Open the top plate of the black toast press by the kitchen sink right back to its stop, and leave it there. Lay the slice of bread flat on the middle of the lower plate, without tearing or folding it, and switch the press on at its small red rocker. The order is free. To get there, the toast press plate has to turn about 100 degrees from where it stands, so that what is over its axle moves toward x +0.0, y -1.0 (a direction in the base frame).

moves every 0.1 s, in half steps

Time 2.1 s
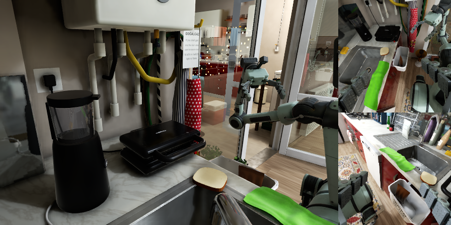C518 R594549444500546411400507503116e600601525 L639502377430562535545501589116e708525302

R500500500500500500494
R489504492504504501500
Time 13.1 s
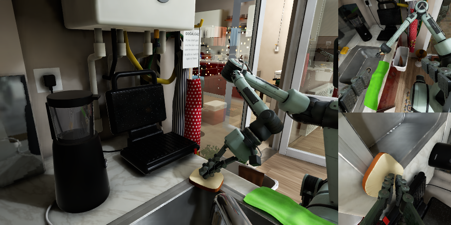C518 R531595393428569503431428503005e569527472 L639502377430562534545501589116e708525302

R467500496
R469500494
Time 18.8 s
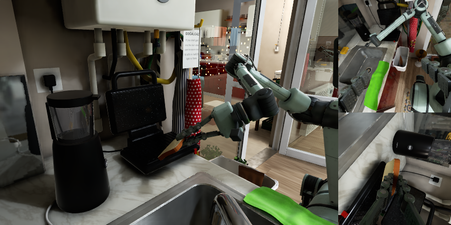C518 R512565392414549514452413508009e571521466 L638502377430562535545501589116e708525302

hold
hold
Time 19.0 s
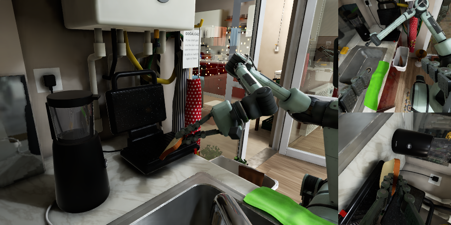C518 R512565392414548514452412508009e572521467 L638502377430562535545501589116e708525302

hold
hold
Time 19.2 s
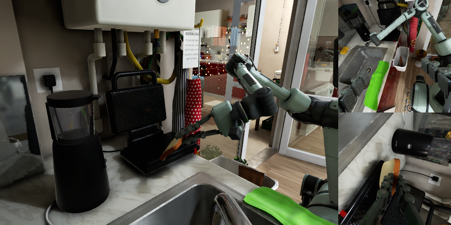C518 R512565392414548514452412508009e572521467 L638502377430562535545501589116e708525302

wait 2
R499500504
R491498523501504501500e497508517
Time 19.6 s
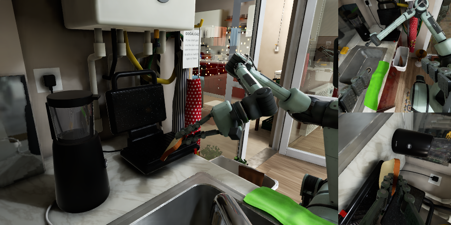C518 R512565392414548514452412508009e572521467 L638502377430562535545501589116e708525302

R483498545500508503500
R472500568500512503500
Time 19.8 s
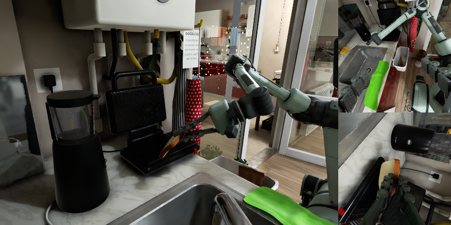C518 R510565397414547517453412509009e571522470 L638502377430562535545501589116e708525302

R465498583501514504500
R462496589501514504500e501520558
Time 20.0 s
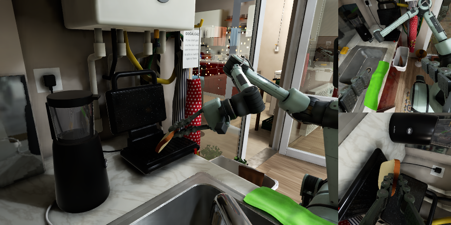C518 R506565406414546521455411511008e572523476 L639502377430562535545501589116e708525302

R463496588501514504500e501524555
R465502586501516504500e503522551
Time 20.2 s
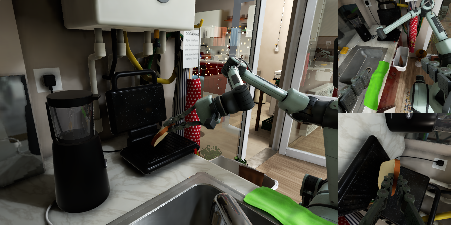C518 R502565416414545526457411513008e572526483 L638502377430562535545501589116e708525302

R469512579501514504500
R482534552501510504500
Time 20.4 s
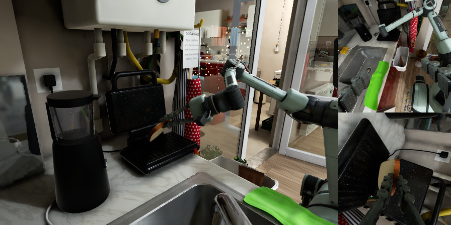C518 R498566425415544531459410515008e572529488 L639502377430562535545501589116e708525302

R494550523
R506556503
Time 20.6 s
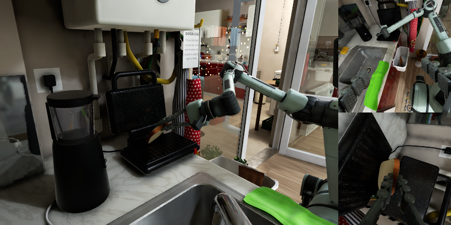C518 R497571428415542532461409515008e572531489 L638502377430562535545501589116e708525302

R516552496
R520544492e492514492
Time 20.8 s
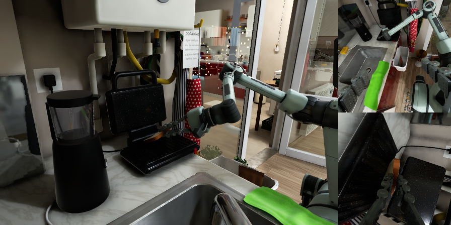C518 R499577428415542532461409515008e571532488 L638502377430562535545501589116e708525302

R520540492
R517532494
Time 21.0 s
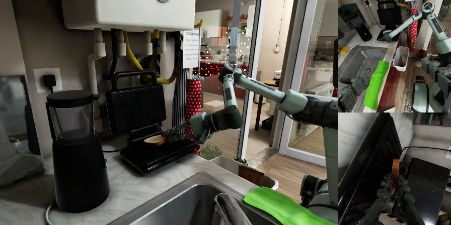C518 R501582427415542533461409515008e570533487 L638502377430562534545501589116e707525302

R513520496500500500514e499494490
R504506499e501490493
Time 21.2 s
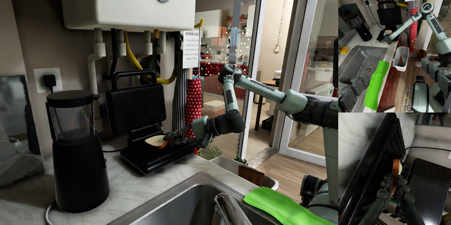C518 R503584426415542533461409515008e570533486 L638502377430562534545501589116e707525302

R497494500500500500524
R496488501
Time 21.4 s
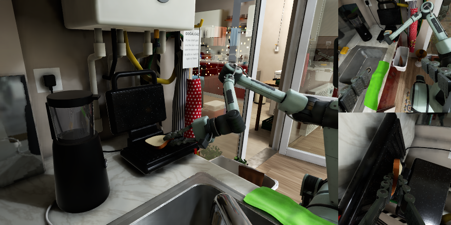C518 R502584426415542533461409515012e570532486 L639502377430562534545501589116e708525302

R496488501
hold
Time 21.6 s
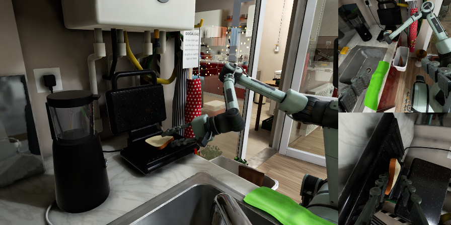C518 R502582426415542533461409515033e570532486 L638502377430562535545501589116e708525302

hold
hold
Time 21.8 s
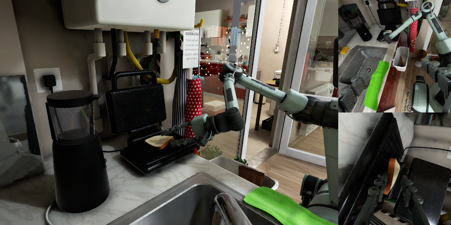C518 R502582426415542533461409515033e570532486 L638502377430562535545501589116e708525302

R518498493
R537496486
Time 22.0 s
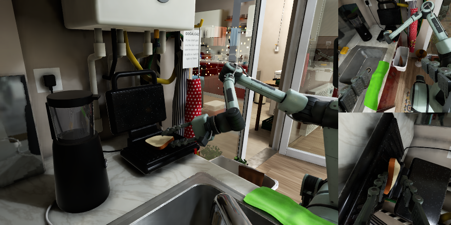C518 R502582426415542533461409515033e570531486 L638502377430562534545501589116e708525302

R548492480500500500503
R555488479499502499514e510466476
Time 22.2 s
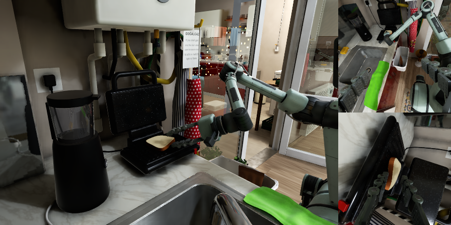C518 R509581424415542532461409515033e571530485 L638502377430562535545501589116e708525302

R565488483497506494500e511462475
R571490489494512489525
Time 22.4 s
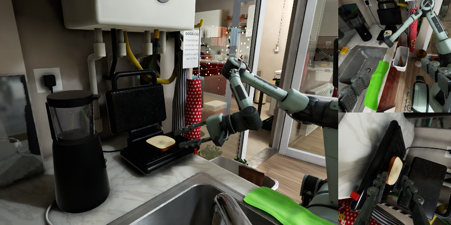C518 R516580422416544533460410517039e572526482 L638502377430562535545501589116e707525302

R564500499490518482500
R552510507489524477517e504486487
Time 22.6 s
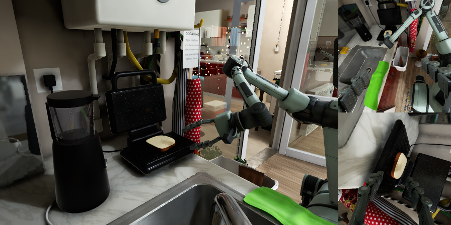C518 R523579421421550537455413523058e572524480 L639502377430562535545501589116e708525302

R545518514489526477500e504488490
R535524518490524479507e504492496
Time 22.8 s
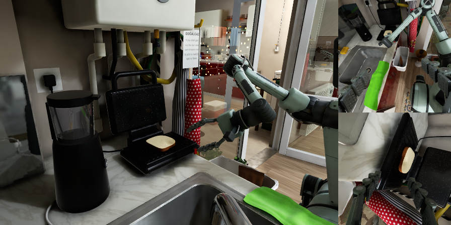C518 R528581423430558541451419531067e573522479 L638502377430562535545501589116e708525302

R516534524494516486500
R497542525497510492500
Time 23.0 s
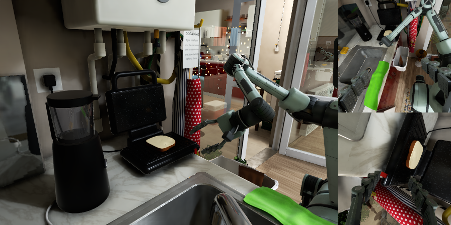C518 R530585425436563544449422536070e573522480 L639502377430562535545501589116e708525302

R490538521
R489522514e501502507
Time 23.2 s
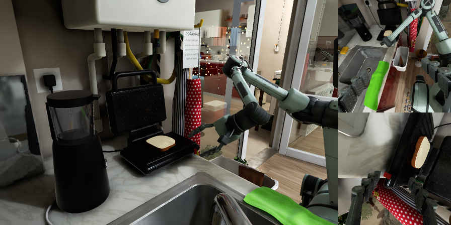C518 R529589428438564545448423538070e572524481 L638502377430562535545501589116e708525302

R494510506e503496503
Re501498501
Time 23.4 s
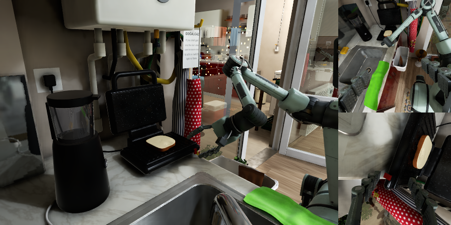C518 R528590429438564545448423538070e573524481 L639502377430562535545501589116e708525302

hold
hold
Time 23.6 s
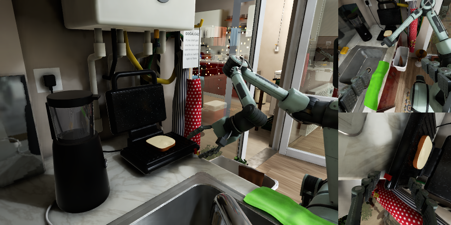C518 R528590429438564545448423538070e573524481 L638502377430562535545501589116e707525302

R496500504
R490500507
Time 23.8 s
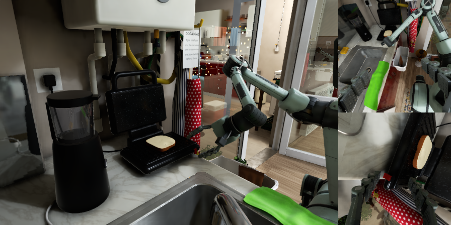C518 R528590429438564545448423538070e573524482 L639502377430562535545501589116e707525302

R489500511
R490500510
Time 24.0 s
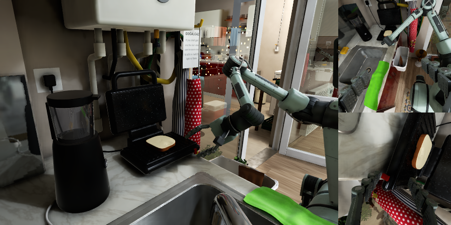C518 R527591430438564545448423538070e573524483 L638502377430562535545501589116e707525302

R493500507
R494500506
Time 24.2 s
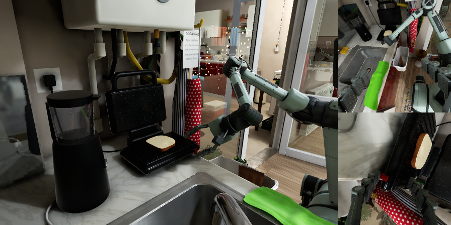C518 R526591431438564545448424538070e573525484 L639502377430562535545501589116e707525302

R496500504
R496500504
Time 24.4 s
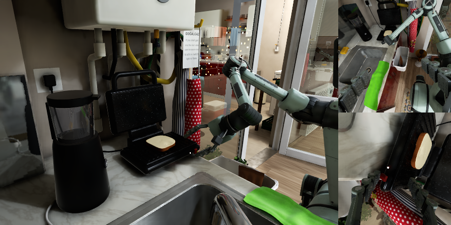C518 R526591431438565545448424538070e573525484 L639502377430562535545501589116e707525302

hold
R497500503
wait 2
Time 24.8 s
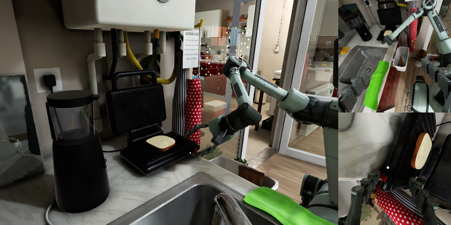C518 R526591431439565545448424538070e573525484 L639502377430562535545501589116e707525302

R514494486
R528484469501500501508
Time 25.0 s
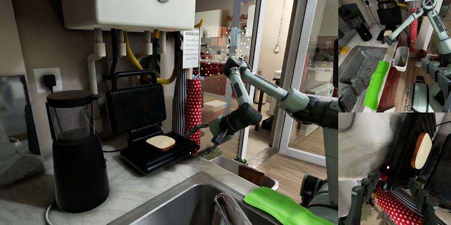C518 R527590430439565545448424538070e573524483 L638502377430562534545501589116e708525302

R538460453501496501500
R541440451500490500520
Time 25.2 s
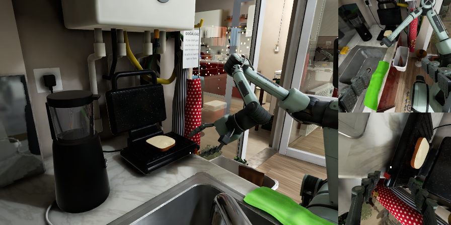C518 R531586425438564545448423537070e574521479 L638502377430562534545501589116e707525302

R540422452499486499500e518466484
R538416456500486500526e520468492
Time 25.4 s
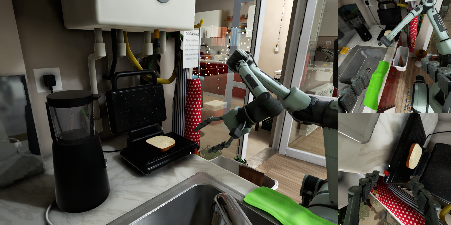C518 R535578420435564541446424535081e576517477 L638502377430562534545501589116e707525302

R531426463500486500500
R524442470500488500506
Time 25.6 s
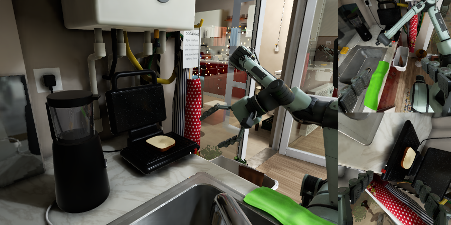C518 R539569416433564537444423531098e578513476 L639502377430562535545501589116e707525302

R514460480
R508476489500496500500
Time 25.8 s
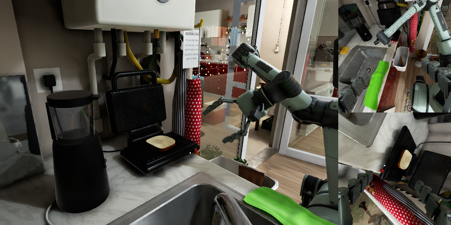C518 R541564413432564535443423530100e580511476 L639502377430562535545501589116e707525302

R503490494
hold
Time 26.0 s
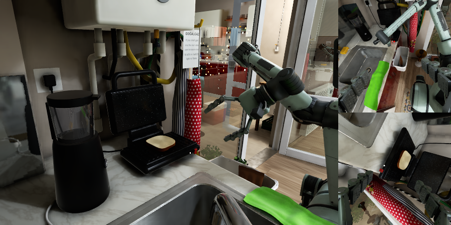C518 R542563413432565535443424529100e581511475 L638502377430562535545501589116e707525302

R500500500
hold
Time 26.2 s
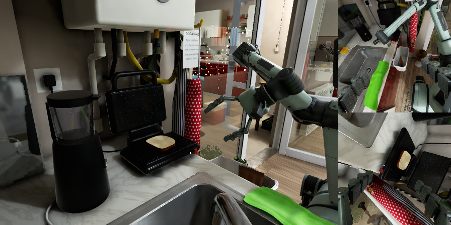C518 R541563412432565535443424529100e581510475 L638502377430562534545501589116e707525302

hold
hold
